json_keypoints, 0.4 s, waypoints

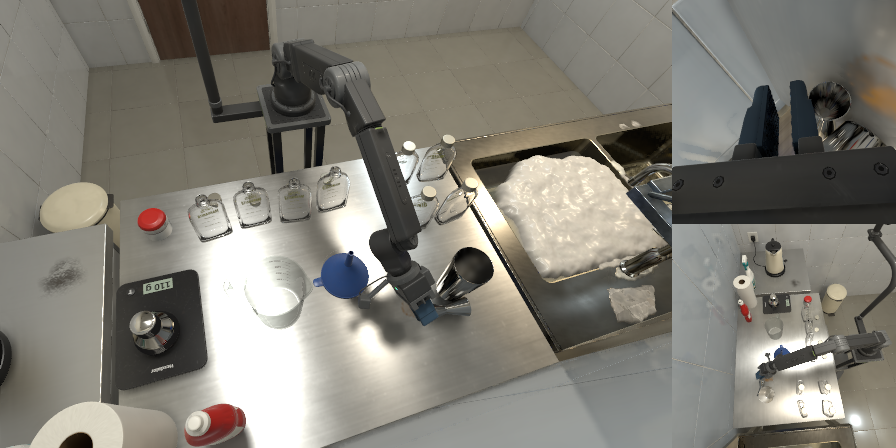R 699 124 59, 73 35 -59, -64 5 -76, 14. Camera 829 -180 770, -47 22 -86, 29 95 9
{"arm": {"points": [611.2, 82.1, 129.9, 709.6, 122.9, 72.1, 687.7, 124.7, 46.1]}}

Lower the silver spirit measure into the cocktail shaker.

{"arm": {"points": [611.2, 84.6, 101.6, 710.3, 123.8, 43.9, 688.2, 127.2, 18.3]}}
